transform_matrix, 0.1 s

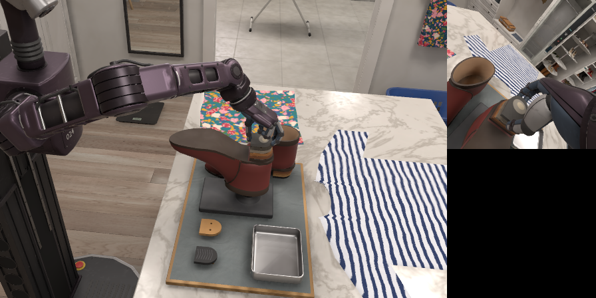R 612 -6 1127, 0 0 -100, 100 1 0, 45, tips 14 10 105, 21 68 105, 5 68 105, -8 35 47, -18 35 43. Base. Camera 585 -879 1752, -6 79 -61, 99 11 4
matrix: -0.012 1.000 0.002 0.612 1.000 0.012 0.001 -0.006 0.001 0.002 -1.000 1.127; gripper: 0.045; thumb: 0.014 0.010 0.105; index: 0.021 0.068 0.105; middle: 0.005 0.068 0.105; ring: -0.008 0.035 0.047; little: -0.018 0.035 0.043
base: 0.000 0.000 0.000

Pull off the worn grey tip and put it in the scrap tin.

matrix: -0.012 1.000 0.002 0.614 1.000 0.012 0.001 -0.010 0.001 0.002 -1.000 1.137; gripper: 0.030; thumb: 0.018 0.050 0.091; index: 0.017 0.045 0.100; middle: 0.005 0.048 0.100; ring: -0.009 0.036 0.047; little: -0.018 0.034 0.044
